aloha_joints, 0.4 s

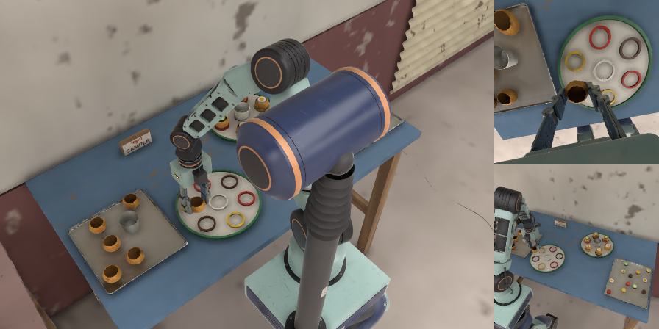R joints 15 27 32 123 -23 36 31, 419 88 100, 0 0 -100, 4 -100 0, 48. Torso joints 379. Base. Camera -346 497 1217, 52 -41 -75, -63 -78 -1
[0.257, 0.467, 0.555, 2.139, -0.403, 0.635, 0.540, 0.35, 0.379, 0.000, 0.000, 0.000]

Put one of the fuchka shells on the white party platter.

[0.506, 0.420, 0.563, 2.220, -0.395, 0.600, 0.311, 0.34, 0.379, 0.000, 0.000, 0.000]
